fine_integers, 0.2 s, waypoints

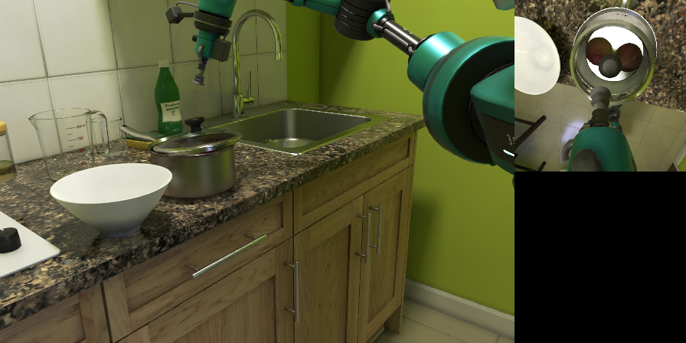R 508 -376 216, 30 -4 -95, -36 -93 -8, 40. Camera 445 479 323, -5 -95 -32, -100 6 -3
50760,-37650,21604,-30309,5820,-4711,4000

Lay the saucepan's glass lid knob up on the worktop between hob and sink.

52261,-39642,21004,-30297,6163,-2422,4000
